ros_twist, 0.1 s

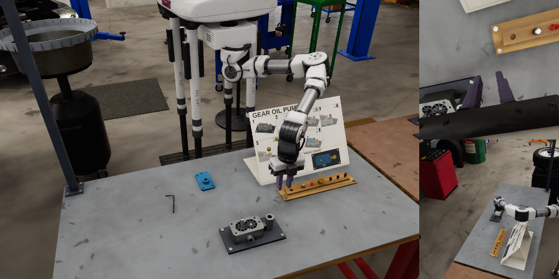R 763 -68 107, 0 0 -100, 10 99 0, 26. Base. Camera 1452 -618 872, -78 31 -55, 39 92 -3

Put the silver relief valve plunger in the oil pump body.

twist: {linear: {x: -0.069, y: 0.219, z: -0.033}, angular: {x: -0.01, y: -0.02, z: 0.00}}
gripper: {position: 0.026}
cmd_vel: {linear: {x: 0.000, y: 0.000}, angular: {z: 0.00}}
